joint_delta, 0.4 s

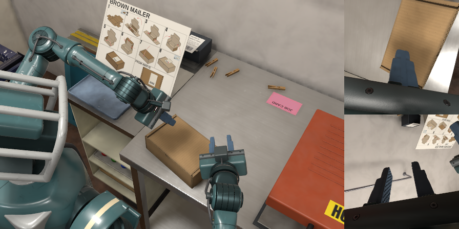R joints 109 105 -86 134 -72 35 -17, 411 -296 288, 80 54 -27, -59 78 -20, 34. L joints 119 11 -98 104 86 -62 2, 443 -99 200, 46 -34 -82, -87 1 -49, 0. Torso joints 384. Base. Camera -121 -545 1041, 52 41 -75, 61 -79 0

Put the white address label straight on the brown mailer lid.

R500500501501499501502500 L500501500501500500500500 B524520605
